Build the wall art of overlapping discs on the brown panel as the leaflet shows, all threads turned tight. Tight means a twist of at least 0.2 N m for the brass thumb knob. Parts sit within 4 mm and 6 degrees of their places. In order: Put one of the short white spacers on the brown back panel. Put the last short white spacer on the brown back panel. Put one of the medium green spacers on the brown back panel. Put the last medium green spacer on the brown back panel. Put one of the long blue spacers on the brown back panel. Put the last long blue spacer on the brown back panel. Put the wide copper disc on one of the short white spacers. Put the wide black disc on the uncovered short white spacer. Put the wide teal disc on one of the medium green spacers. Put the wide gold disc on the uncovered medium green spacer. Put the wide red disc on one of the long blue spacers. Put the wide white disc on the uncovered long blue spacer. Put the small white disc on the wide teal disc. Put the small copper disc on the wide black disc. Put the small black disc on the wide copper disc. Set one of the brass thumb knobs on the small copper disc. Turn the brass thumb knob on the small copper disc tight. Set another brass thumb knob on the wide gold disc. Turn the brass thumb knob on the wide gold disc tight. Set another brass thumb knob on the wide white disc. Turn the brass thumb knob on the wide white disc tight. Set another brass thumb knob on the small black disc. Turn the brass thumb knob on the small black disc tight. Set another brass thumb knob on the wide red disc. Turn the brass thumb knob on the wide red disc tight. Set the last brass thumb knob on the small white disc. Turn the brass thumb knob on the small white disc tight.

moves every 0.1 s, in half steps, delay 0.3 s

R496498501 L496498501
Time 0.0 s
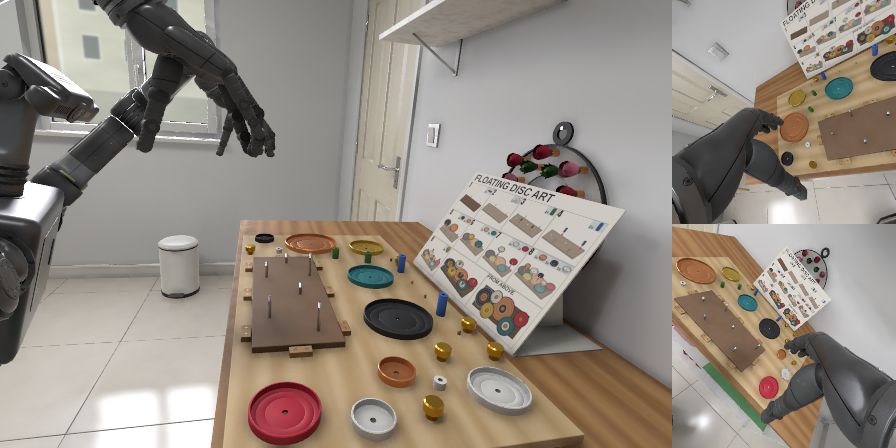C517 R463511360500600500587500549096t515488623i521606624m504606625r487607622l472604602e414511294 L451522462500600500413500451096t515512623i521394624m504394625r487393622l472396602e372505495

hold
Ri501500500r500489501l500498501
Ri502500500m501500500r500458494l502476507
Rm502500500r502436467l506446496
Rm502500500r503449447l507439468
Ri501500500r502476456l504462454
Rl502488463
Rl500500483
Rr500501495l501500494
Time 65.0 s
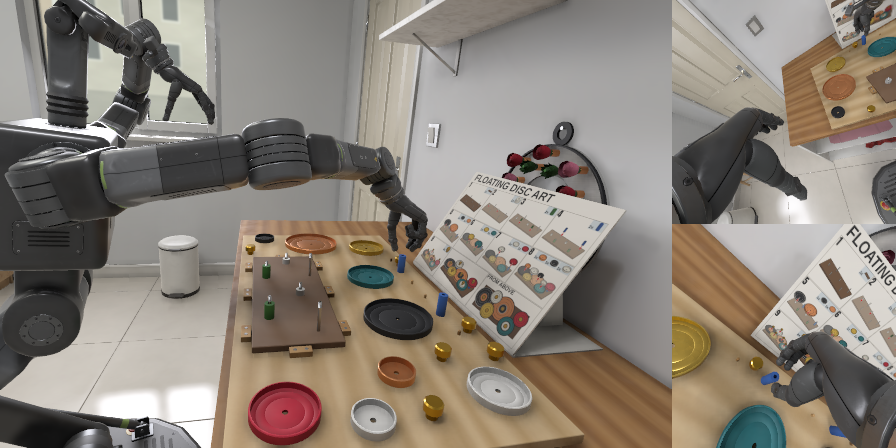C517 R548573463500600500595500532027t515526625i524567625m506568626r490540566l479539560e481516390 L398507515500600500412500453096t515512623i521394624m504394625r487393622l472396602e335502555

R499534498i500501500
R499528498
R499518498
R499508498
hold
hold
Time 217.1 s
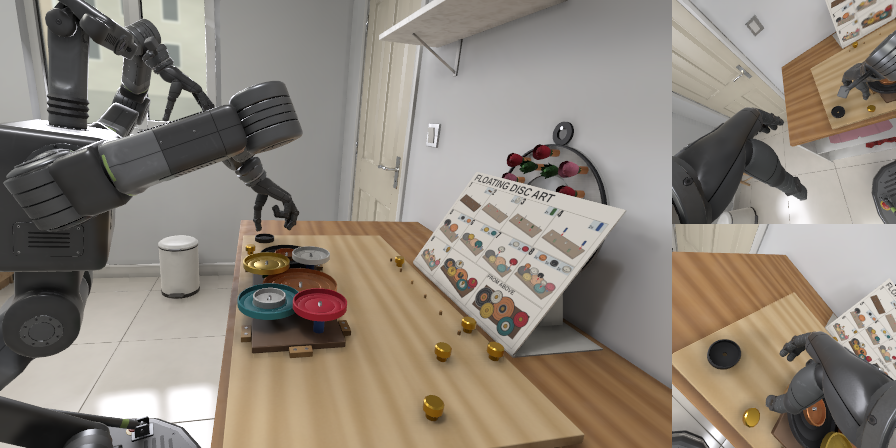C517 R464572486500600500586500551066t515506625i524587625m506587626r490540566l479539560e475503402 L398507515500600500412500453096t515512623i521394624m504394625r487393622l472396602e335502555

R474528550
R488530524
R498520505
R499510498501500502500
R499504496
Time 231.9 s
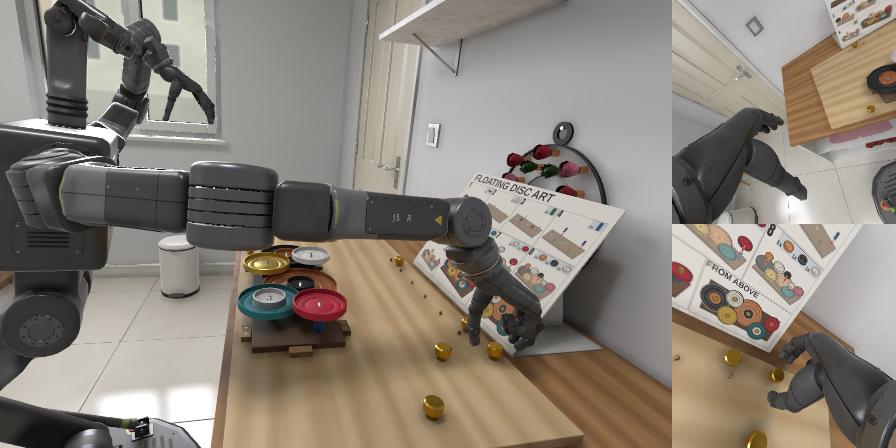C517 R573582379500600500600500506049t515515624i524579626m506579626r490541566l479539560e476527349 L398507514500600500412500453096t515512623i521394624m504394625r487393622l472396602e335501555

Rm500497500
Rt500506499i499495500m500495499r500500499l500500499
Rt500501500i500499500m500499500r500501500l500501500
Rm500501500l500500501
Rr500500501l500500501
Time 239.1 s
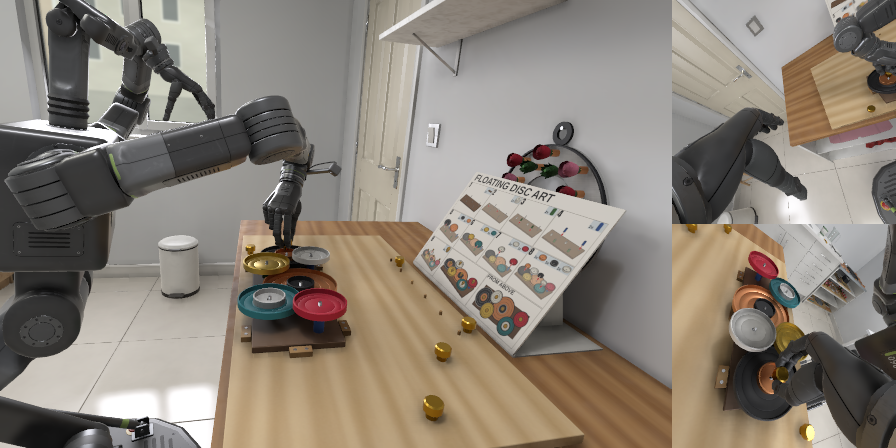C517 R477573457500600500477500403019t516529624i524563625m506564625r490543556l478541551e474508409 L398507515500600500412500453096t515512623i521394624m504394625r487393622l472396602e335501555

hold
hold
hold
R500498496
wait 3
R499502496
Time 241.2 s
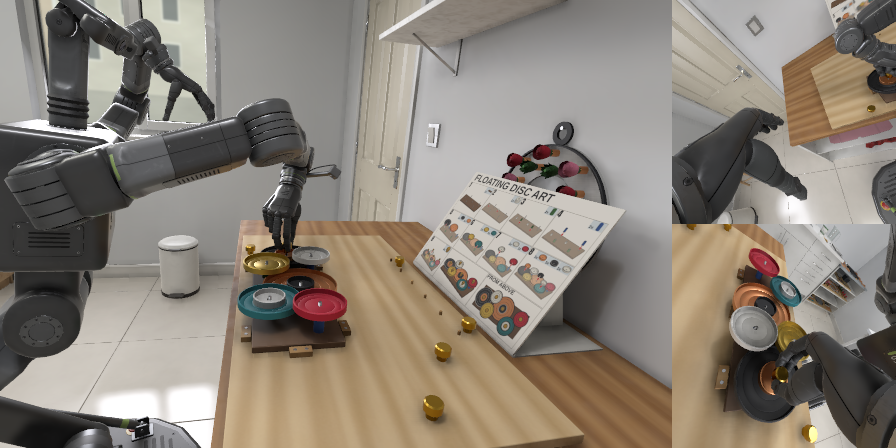C517 R477575457500600500476500403019t517529624i524563626m505563625r490543556l478541551e475509409 L398507515500600500412500453096t515512623i521394624m504394625r487393622l472396602e335502555

Rt500514496m500494497
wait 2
R499500496500512500500t500517495i499493498m500493497
R499500496500528500500t500519494i498492498m500492497e501502497
R499500496501548502500t500520493i498492497
R499498496501568502500e508510488
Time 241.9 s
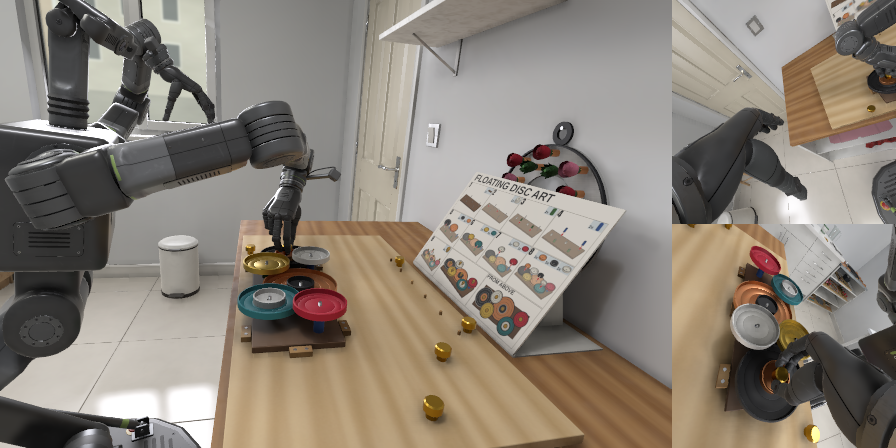C517 R477576457500600500476500403018t517529624i524563626m505562625r490543556l478541551e475510409 L398507515500600500412500453096t515512623i521394624m504394625r487393622l472396602e335502555

R499500496500590500500
R499498496500604500500e514504457
R499498496500610500500
R499498496502612499500
R499498496502610499500e520518409
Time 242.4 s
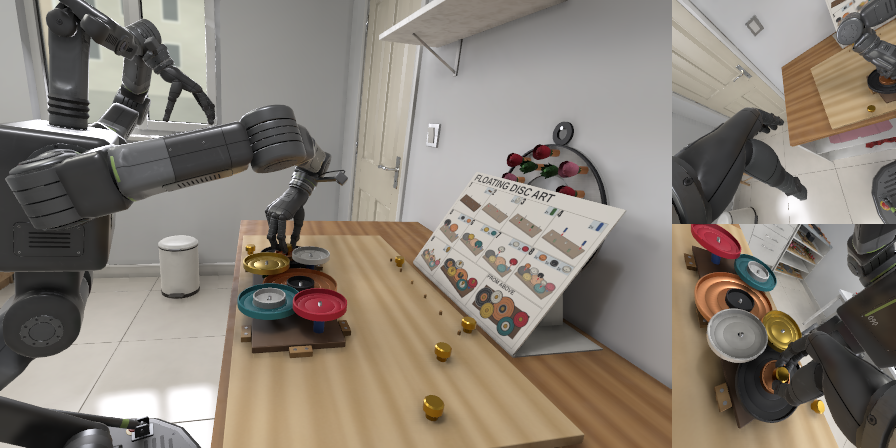C517 R477576457500600500435500424018t515530624i524562625m505563625r490543556l478541551e476512406 L398508515500600500412500453096t515512623i521394624m504394625r487393622l472396602e335502555

R499498496503610501500e517528398
R499498498501610502500
R499498498501610502500e496496397
R499498498502612499500e485472403 Le500500500
R499498496502612499500
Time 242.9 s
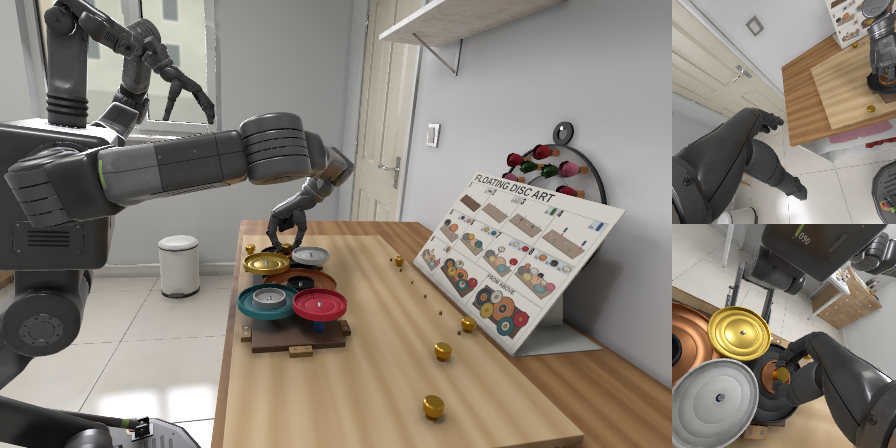C517 R477576457501600499401501510018t514530624i524562625m505563625r490543556l478541551e481515387 L398507515500600500412500453096t515512623i521394624m504394625r487393622l472396602e334501555

R499498496502610499500e470448430
R499498498502604499500t503518494i499491498m500490496
R499498498502580499500e464422483
R499498498502558499500
R499498498500544500500
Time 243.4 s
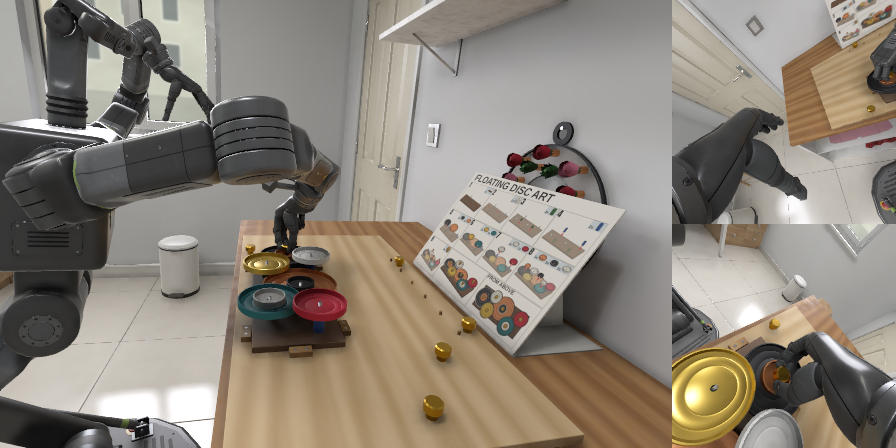C517 R477576457500600499452501588018t514530624i524563625m505564625r490543556l478541551e477508364 L398507515500600500412500453096t515512623i521394624m504394625r487393622l472396602e335502555

R499498498500540500500
R499498498500540500500e463430537
R499498496499538498500e470448528
R499498496499538498500e483472517
R499498496500540500500e490484512
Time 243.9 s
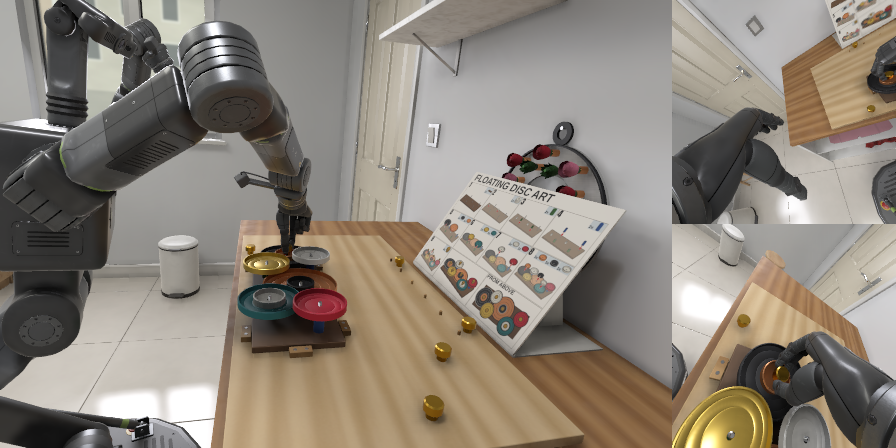C517 R477576457499600500503500600018t515530624i524563626m505563625r490543556l478541551e469490365 L398507515500600500412500453096t515512623i521394624m504394625r487393622l472396602e335501555

R499498496500540500500e498498505
R499498496498540501500e509514497
R499498498500542500500e521530492
R499500498500562500500e533546498
R499498498500590500500e544560520
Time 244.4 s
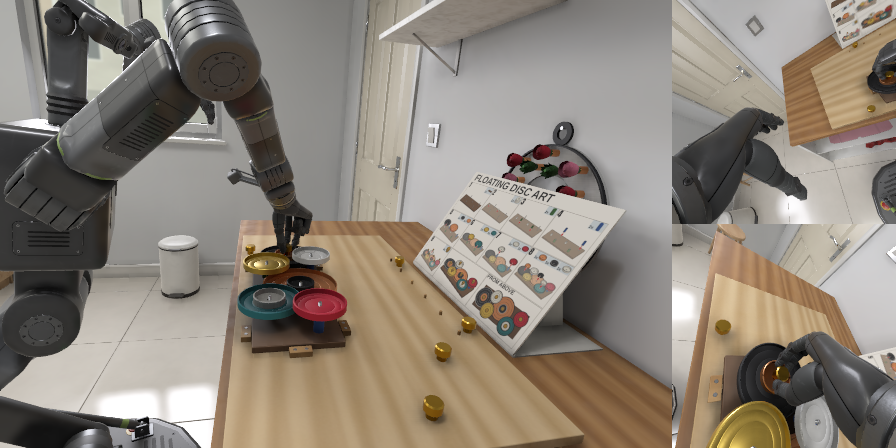C517 R477576457500600500537500593018t515531624i524563626m505564625r490543556l478541551e464483370 L398507515500600500412500453096t515512623i521394624m504394625r487393622l472396602e335502555

R499498498500606500500t504518495i498490497
R499498498500610500500
R499498498497610499500
R499498498498610501500
R499498498500610500500t501518493i498490496e486498601
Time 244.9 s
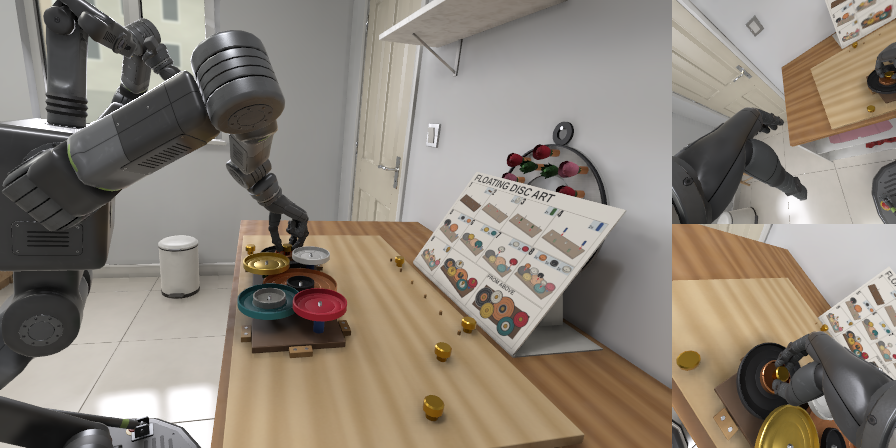C517 R477576457499600501585500553018t516530624i524563626m505563625r490543556l478541551e472493374 L398507515500600500412500453096t515512623i521394624m504394625r487393622l472396602e334501555

R499498498500608500500
R499498498500608500500e487512580
R499498498500608500500
R499498498500610500500
R499498498500606500500e491516546
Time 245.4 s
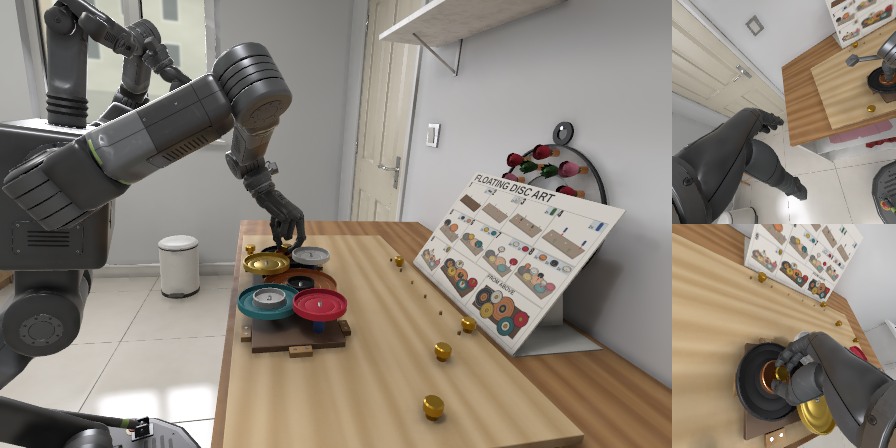C517 R477576457500600500592500460018t516530624i524563625m505563625r490543556l478541551e470492399 L398507515500600500412500453096t515512623i521394624m504394625r487393622l472396602e335501555

R499496498500572500500
R499496498500532500500
hold
hold
R499498496500494500500t501511497i499494498m500495498
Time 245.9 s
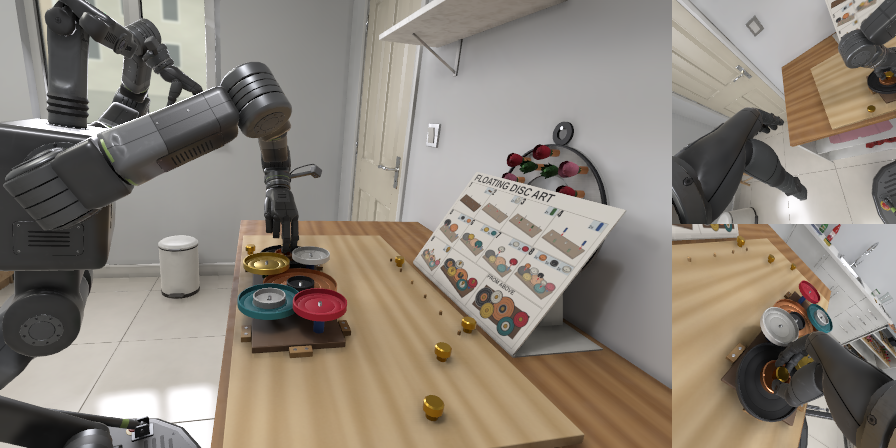C517 R477576457501600500527500404018t516530624i524562625m505563625r490543556l478541551e468496412 L398507515500600500412500453096t515512623i521394624m504394625r487393622l472396602e335501555

R499496496500484500500t500502500i500499500m500499500
R499494496500464500500t500499500i500501500m500501500
R499494498503442501500t499499500i500502500m500502500
R499494498503416501500t499499500i500502500m500502500e496472467
R499496496500398500500t499498500i500502500m500503500e512488446
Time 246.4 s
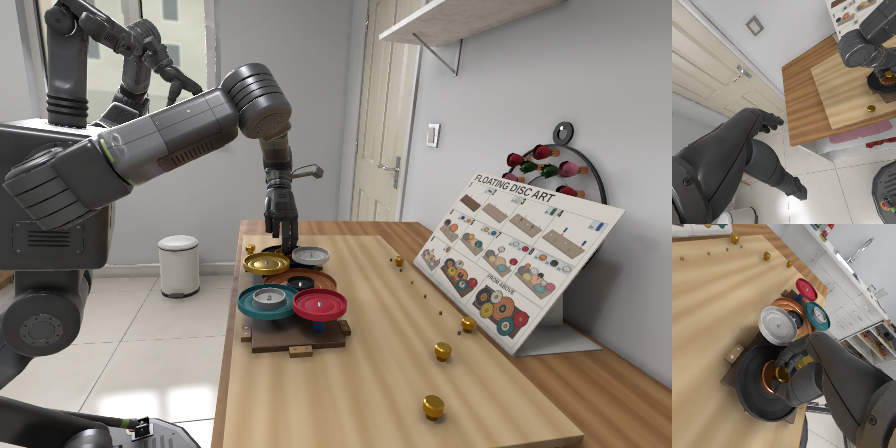C517 R477576457500600499529499404019t517529624i525563625m505563625r490543556l478541551e468496412 L398507515500600500412500453096t515512623i521394624m504394625r487393622l472396602e335501555

R499498496499392498500t500497500i500503500m500503500
R499500496500390500500
R499498498500390500500t500499500r500498504l500500502
R499498496502390499500i499501500m501501500r500499503l500499503
R499498496503390501500t499500500i499501500m501501500r500498507l501498506e512514389
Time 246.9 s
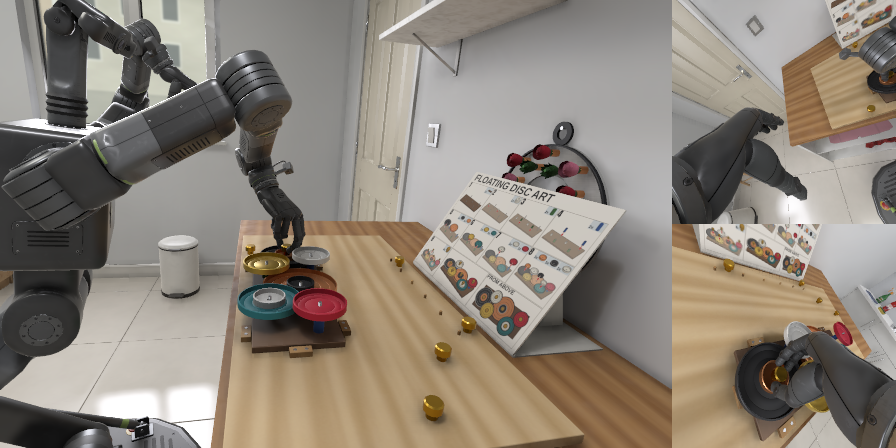C517 R477576457500600500586500449026t516526624i525566625m505567625r490543556l478541551e470493402 L398507515500600500412500453096t515512623i521394624m504394625r487393622l472396602e335501555

R500498496501390502500r500500504
R501498497500394500500r500500504l500500503e502526397
R501498497502398499500t500499500r500500502l500500502
R501498497503410501500r500500502l500500502
R503500497501424502500e495516453
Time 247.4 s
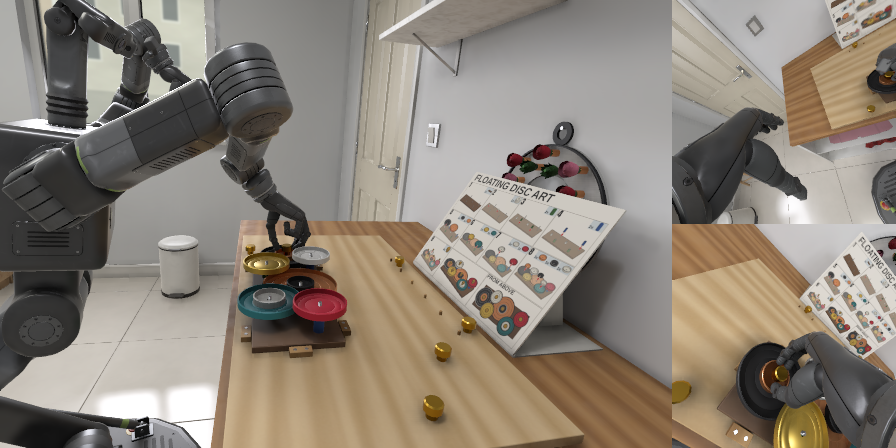C517 R477576457500600499590501543029t515525624i524569625m506569625r490541562l479539556e473495376 L398507515500600500412500453096t515512623i521394624m504394625r487393622l472396602e335502555

R504500499501432502500r500499501
R503498501503434501500r500499501l500500501e506532476
R502498499503432501500e518568474
R502498499502430499500r500500501e525588480
R501500497500426500500r500500501e526598495
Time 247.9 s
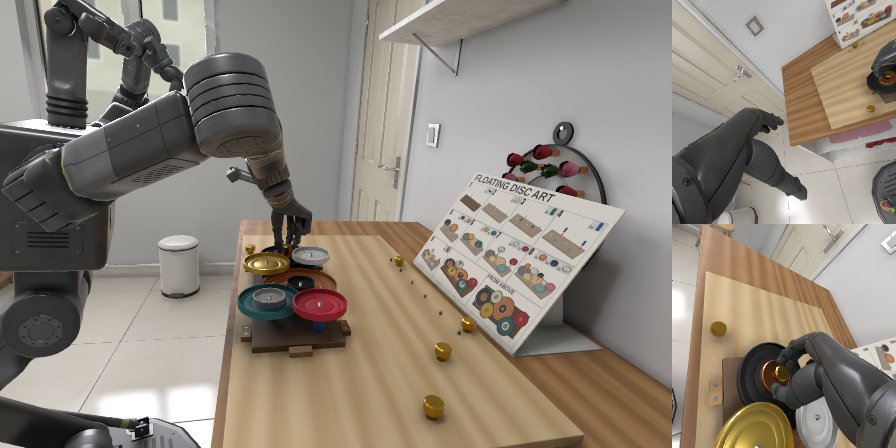C517 R477576457500600499535501594030t515524624i524569625m506569625r490541565l478539559e473501360 L398507515500600500412500453096t515512623i521394624m504394625r487393622l472396602e335502555

R501498497500416500500e527600520
R501500497500408500500
R500498500502398499500
R498500501500392500500
R499498503500388500500
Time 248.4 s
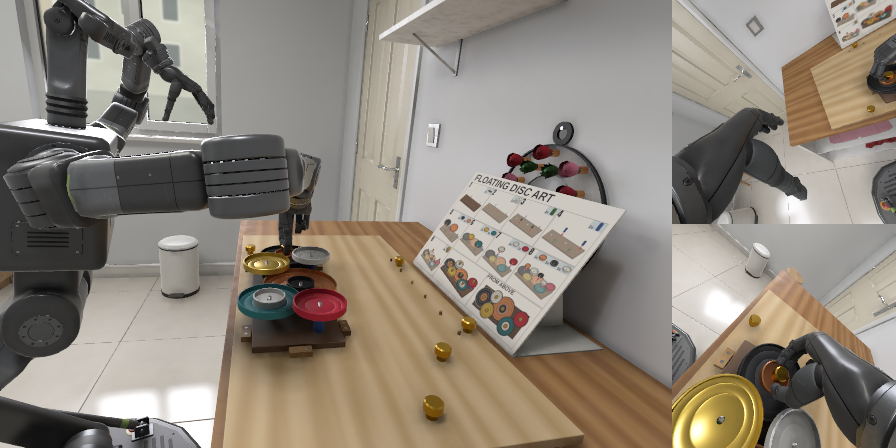C517 R477576457500600499472500596030t515524624i524569625m506569625r490540566l478539560e478522358 L398507515500600500412500453096t515512623i521394624m504394625r487393622l472396602e335502555

R501498502499388498500e511508605
R500500500499388498500e504488607
R499498498499388498500
R497496499499388498500e491486595
R497498499499388498500e484458589
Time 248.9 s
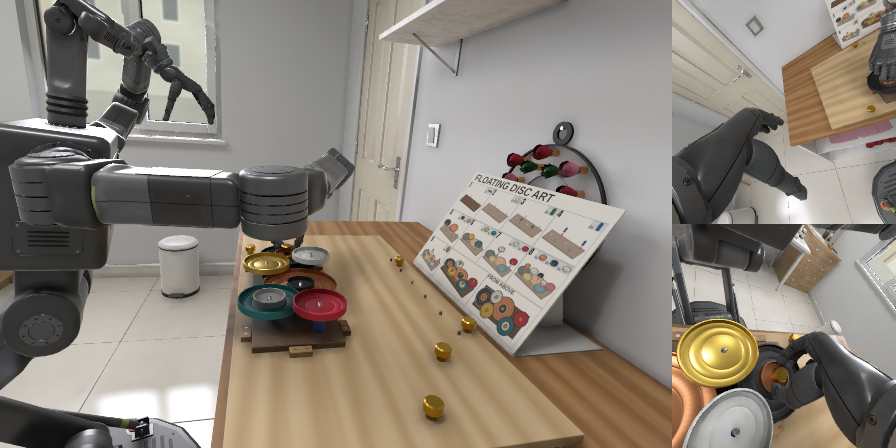C517 R477576457499600500406499534030t515524624i524569625m506569625r490540566l478539560e483530379 L398507515500600500412500453096t515512623i521394624m504394625r487393622l472396602e335501555

R500502500499388496500e475426582
R502502499499388496500e470420573
R501500497499388496500e470432556
R500498496499398498500e476450534
R500498496500432500500
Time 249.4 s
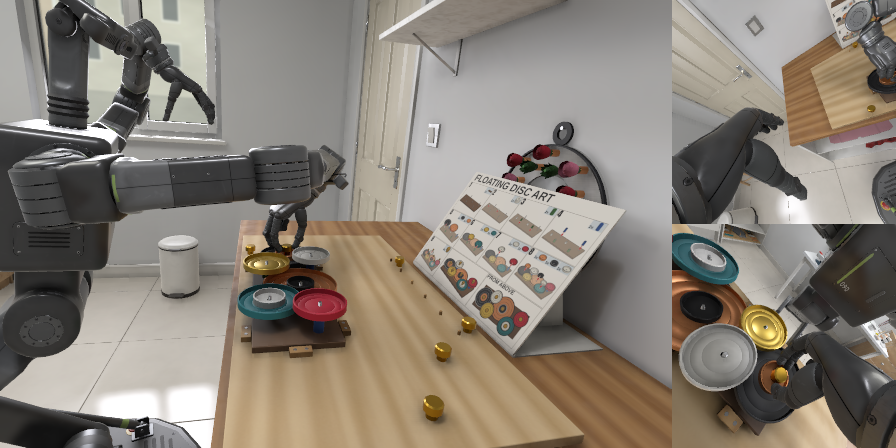C517 R477576457499600501420499441030t515524624i524569625m506569625r490540566l478539560e480522401 L398507515500600500412500453096t515512623i521394624m504394625r487393622l472396602e335501555

hold
hold
R499498498
hold
Rt500504500i500495500m500495500
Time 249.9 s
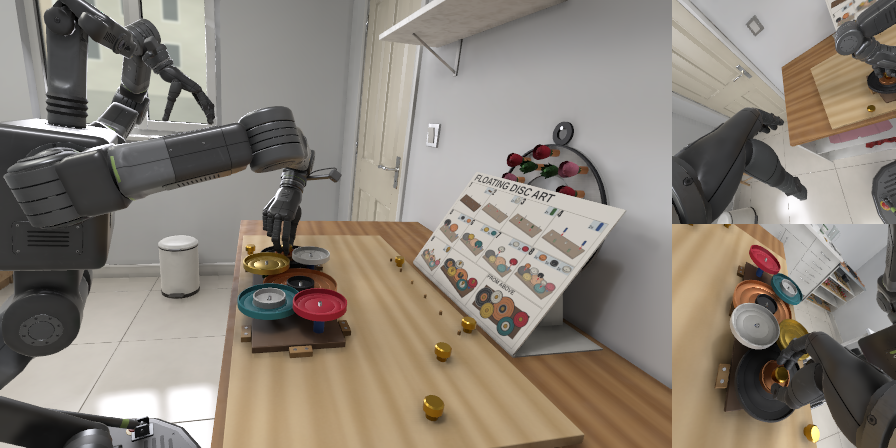C517 R477576457499600500476500403030t515524624i524569625m506569625r490540566l478539560e475512409 L398507515500600500412500453096t515512623i521394624m504394625r487393622l472396602e335501555

R497498499
R500498500500506500500i500495500m500495500
R500498500500516500500t500503500i500495500m500495500
R499498498502532499500i500499500m500499500
R499498498502552499500t500503500e505504490
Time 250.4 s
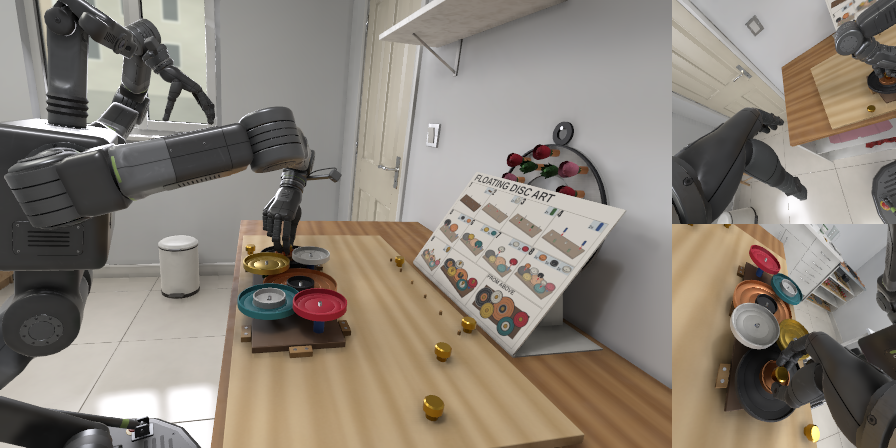C517 R477576457500600500476500403024t515527624i524565625m506565625r490540566l478539560e475512409 L398507515500600500412500453096t515512623i521394624m504394625r487393622l472396602e335501555

R501500497500576500500t501505499i499495499m500496498r500500499
R501500497500596500500t502513497i498491498m500492497r500500497l501500498e513510467
R500500496500604500500t502518494i498487496m499488495
R500498496500610500500t502518494i498489496m499490496r500500497l501500497e516500434
R500498496500610500500t503519494i498488496m499489496r500500497
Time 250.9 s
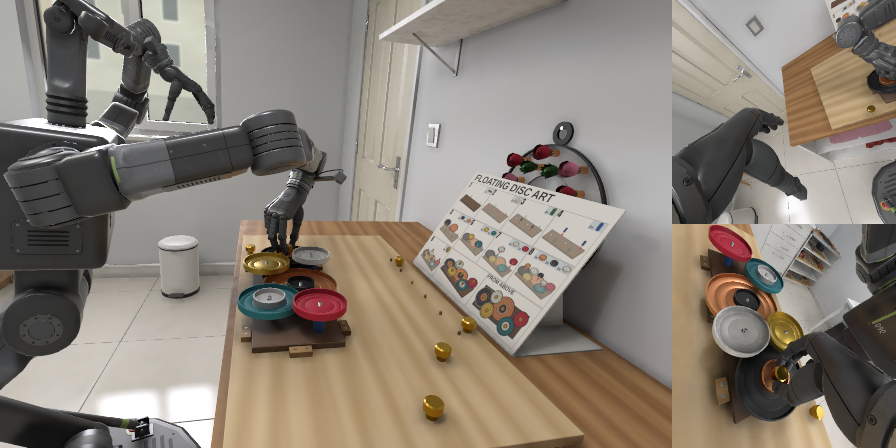C517 R477576458500600500443500418021t515529624i524565626m506565626r490540566l478539560e476513407 L398507515500600500412500453096t515512623i521394624m504394625r487393622l472396602e334501555

R499498498502610499500m500490496r500500497l501500498
R499498496502610499500r500500497l500500498
R500498496502610499500r500500497l500500498
R500498496502608499500
R499498496502608499500r500501497l500501498e482474404
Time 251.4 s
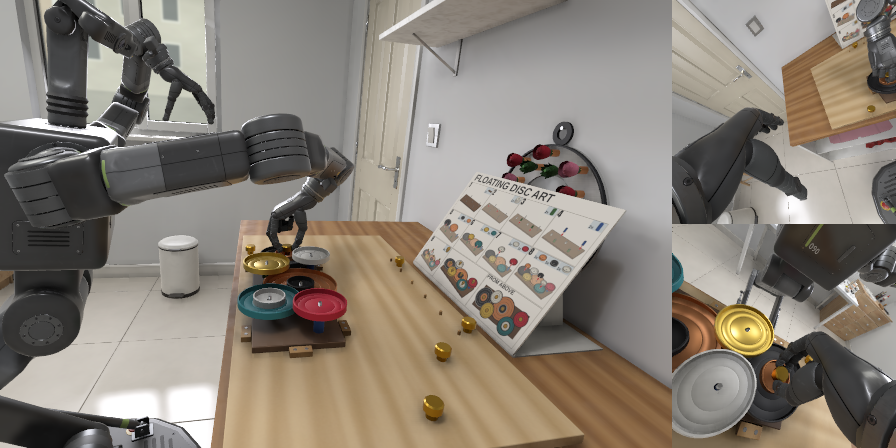C517 R477576457500600499400500499018t515530624i524563626m506562625r490540561l479540556e480514391 L398507515500600500412500453096t515512623i521394624m504394625r487393622l472396602e334501555

R499498496502608499500e479474414
R499498496502604499500
R499496496502596499500r499501499l500501498
R497498497502584499500e462414491
R497498499499570498500
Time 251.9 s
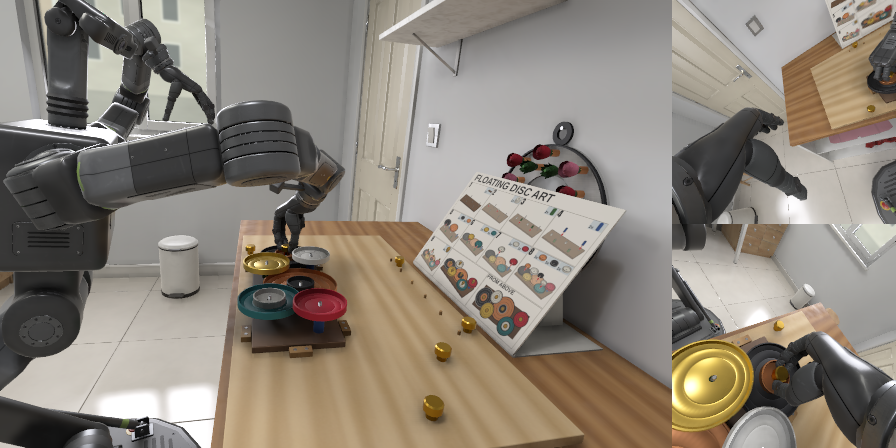C517 R477576457500600499442501582018t515529624i524563626m506562625r490541558l479540553e478511367 L398507515500600500412500453096t515512623i521394624m504394625r487393622l472396602e335502555

R497498497499564498500m500491497r500501499
R497498497499554498500e450406550
R497498497500546500500e469448531
R497498497500540500500e487480516
R497498497499538498500e501500504
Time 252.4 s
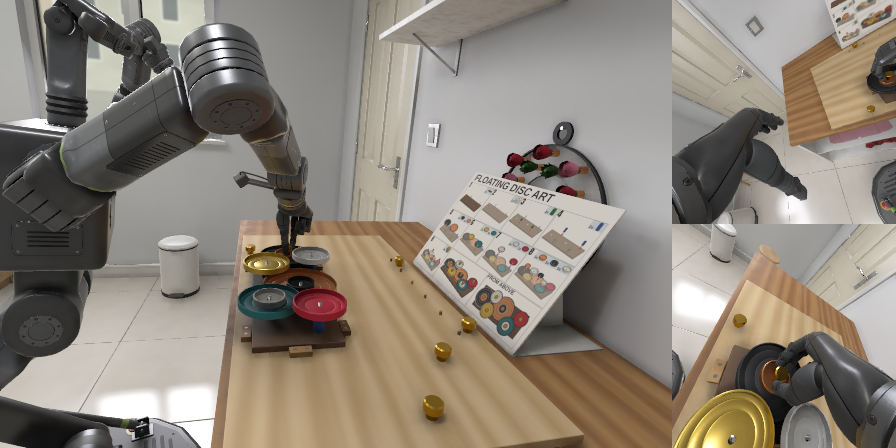C517 R477576457500600500511500599018t515529624i524563626m506562625r490542556l478541551e468490366 L398507515500600500412500453096t515512623i521394624m504394625r487393622l472396602e335501555

R497498497497538499500e513518495
R497498497497550499500e526538495
R497498499499574498500e538554505
R497498499499596498500e542556533
R497498499499608498500
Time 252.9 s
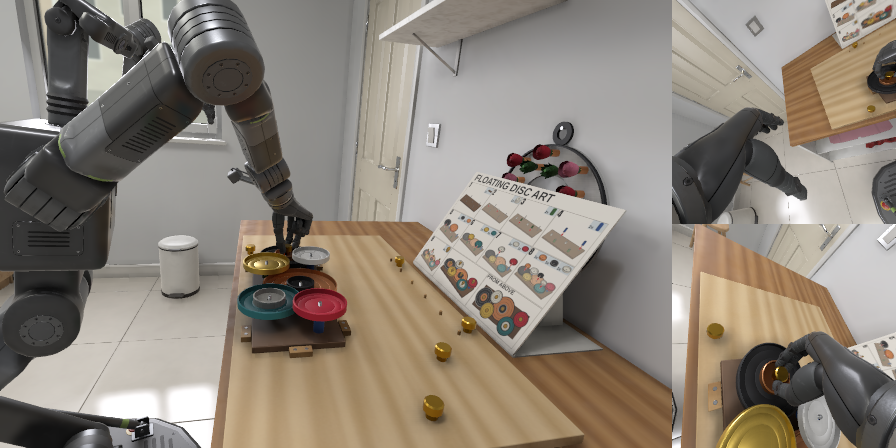C517 R477576457499600500546500589018t514529624i524563626m506563626r490542556l478541551e466485370 L398507515500600500412500453096t515512623i521394624m504394625r487393622l472396602e335501555

R497498499499608498500
R498498501497608499500
R498498501497610499500
R498498501497610499500e486500601
R498498501497610499500
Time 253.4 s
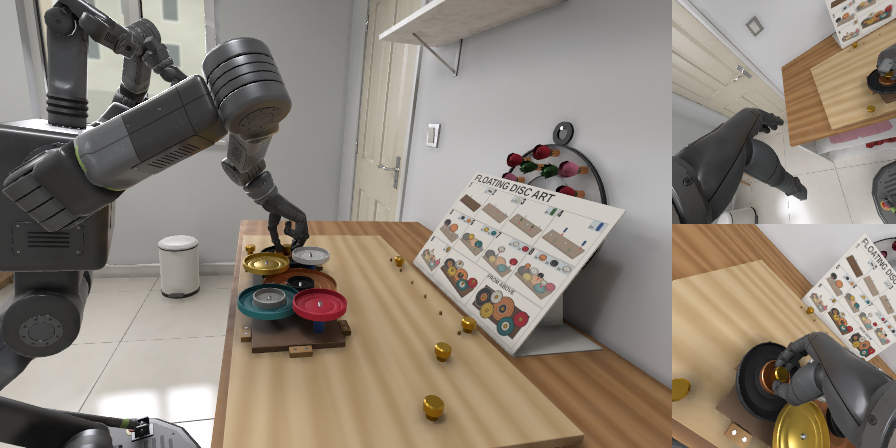C517 R477576457499600501596501527018t515529624i524563626m506562626r490542556l478541551e472493381 L398507515500600500412500453096t515512623i521394624m504394625r487393622l472396602e335501555

R500496500497610499500
R500496500498608501500e491520563
R500498500500610500500e488514554
R500496500500594500500
R500496500498554501500
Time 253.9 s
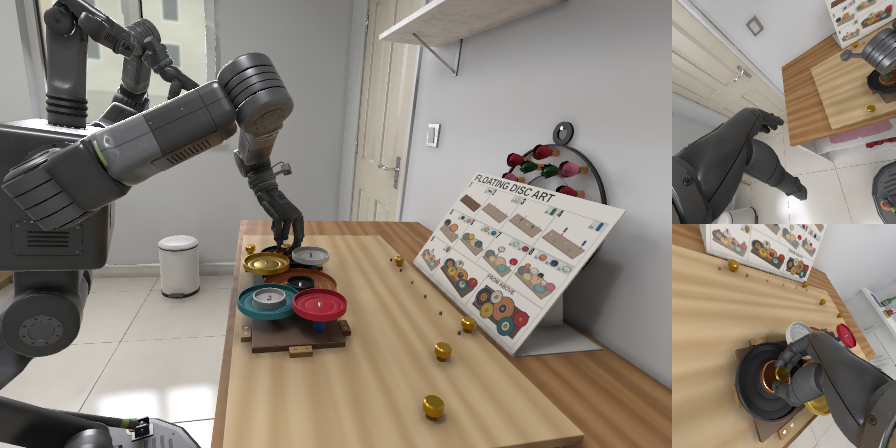C517 R477576457500600500577500436018t514529624i524563626m506562626r490542556l478541551e470495404 L398507515500600500412500453096t515512623i521394624m504394625r487393622l472396602e335501555

R500496500498518501500
hold
hold
R500496500500492500500t503512497i499493498m500494498
R500496500500484500500t500502500i500499500m500499500
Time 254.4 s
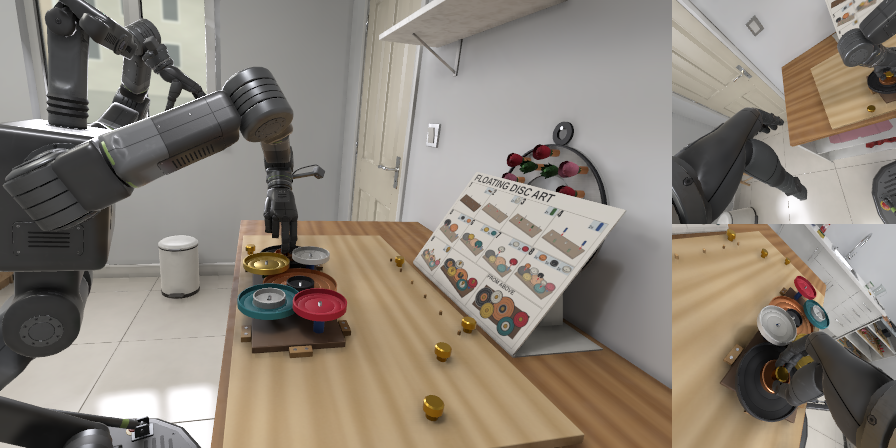C517 R477576457500600500524500403018t514530624i524563626m506563626r490542556l478541551e469498412 L398507515500600500412500453096t515512623i521394624m504394625r487393622l472396602e335501555

R500494500502462499500t500499500i500501500m500501500e497486491
R499492498502440499500t499498500i500501500m500501500
R501494497500416500500i500501499m500502499e497474469
R501496497500398500500t500497499i500502499m500502499
R499496498500390500500t500496500i500505500m500506499r500499502l500499501
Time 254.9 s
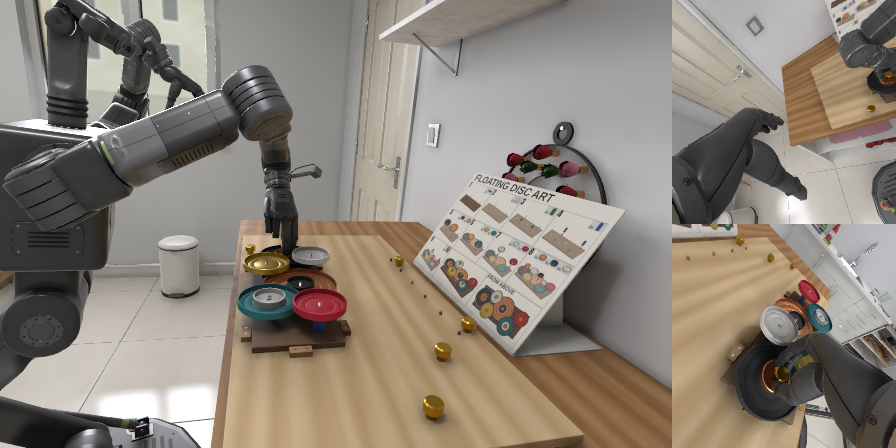C517 R477576457500600500535500406021t515529624i524565626m506564626r490542556l478541551e468497411 L398507515500600500412500453096t515512623i521394624m504394625r487393622l472396602e335502555

R497496497500388500500i500504500r500499504l500499503e509482426
R499498496499388498500t501499501m500502500r500497505l501497504
R499498496500390500500r500499506l501499505e513500403
R499498496500390500500
R500498496502390499500r500501503l500500503e509520386
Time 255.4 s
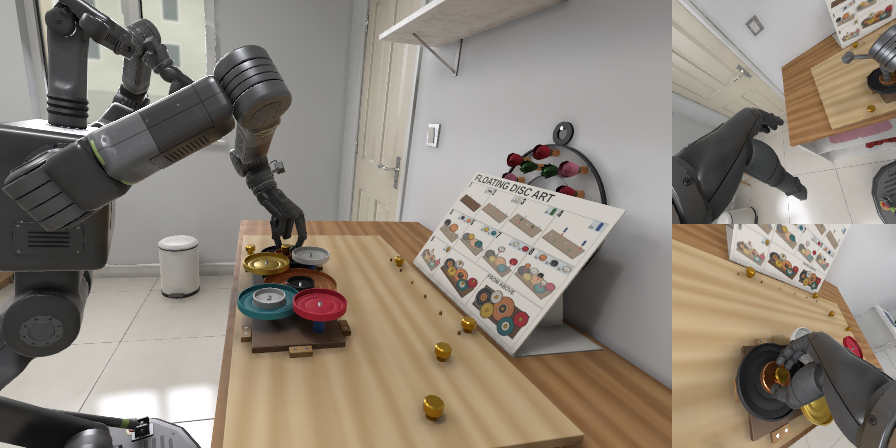C517 R477576458499600500594501466030t514524624i524569626m506570625r490541558l478541552e470491398 L398507515500600500412500453096t515512623i521394624m504394625r487393622l472396602e335501555

R500498496502394499500r500500502
R500498496501398502500r500500502l500500502e499526406
R501498497501410502500e493512434
R504498499503426501500r500500501
R504498499503436501500
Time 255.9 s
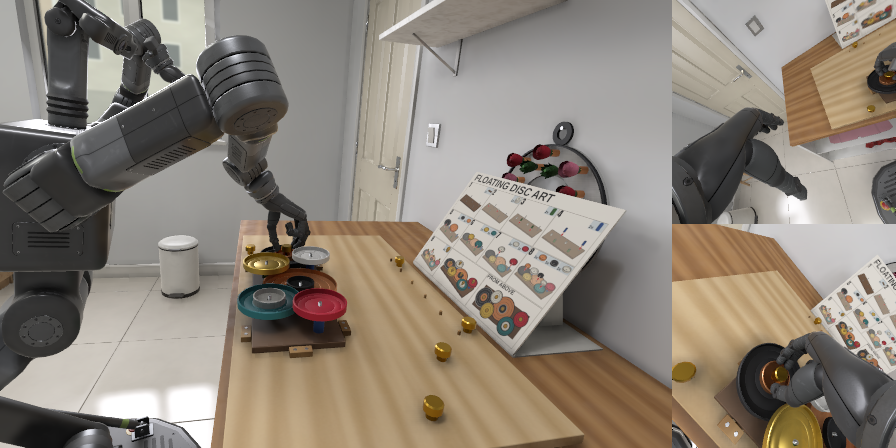C517 R477576457500600500581500559030t515525625i524570625m506569625r490541564l478539558e472494372 L398507515500600500412500453096t515512623i521394624m504394625r487393622l472396602e335502555

R502498499500438500500e511538472
R502498499500436500500e522566473
R502500499500434500500e529592474
R501500497502430499500e529602487
R501500497500420500500e528604507
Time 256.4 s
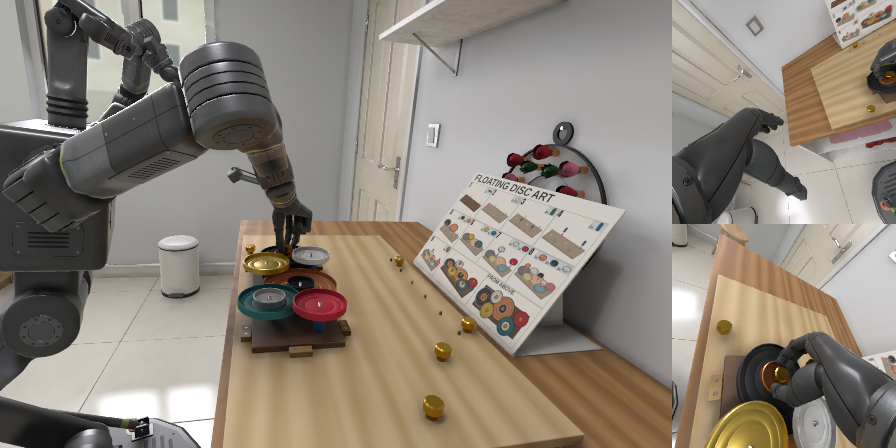C517 R477575457500600500526500596030t515525625i524570625m506569625r490540566l478539559e472499360 L398507515500600500412500453096t515512623i521394624m504394625r487393622l472396602e335502555

R501498497500410500500e527592533
R500498500500400500500
R500500500500394500500
R499498503500388500500e518520594
R499498503500388500500
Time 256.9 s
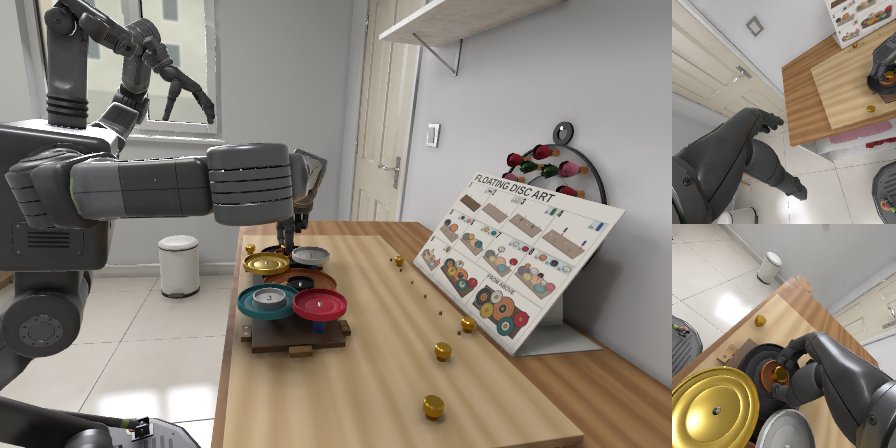C517 R477575457500600499461501592030t515525625i524570625m506569625r490540566l478539559e479523360 L398507514501600500412500453096t515512623i521394624m504394625r487393622l472396602e335501555

R498498501500388500500e505496605
R499498498499388498500e498486603
R500496500499388498500
R500498500499388498500e485476593
R498500501499388496500e478444585
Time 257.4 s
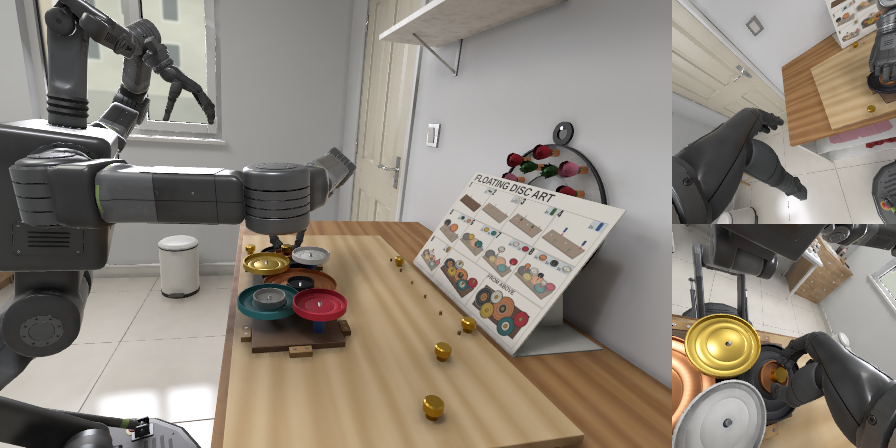C517 R477576457499600500402499521030t515525625i524570625m506569625r490540566l478539559e483529382 L398507515500600500412500453096t515512623i521394624m504394625r487393622l472396602e335501555

R499500498500390496500e471416572
R501500497499390496500e470428558
R500500496499392498500
R501498497499420498500e489482521
R501498497499462498500
